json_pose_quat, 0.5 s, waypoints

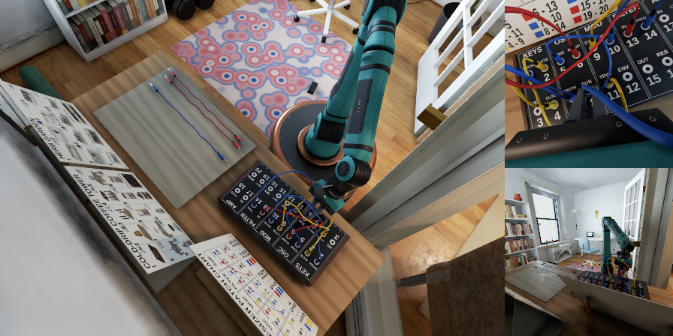R 584 154 96, 55 -15 -82, -26 -97 0, 12. Base. Camera 1005 149 1113, -39 -23 -89, -60 79 6
{"arm": {"position": [0.584, 0.154, 0.096], "rotation": [0.039, 0.945, -0.125, 0.298], "gripper": 0.012}, "base": [0.000, 0.000, 0.000]}

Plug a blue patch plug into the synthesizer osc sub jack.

{"arm": {"position": [0.584, 0.153, 0.078], "rotation": [0.040, 0.947, -0.126, 0.293], "gripper": 0.000}}
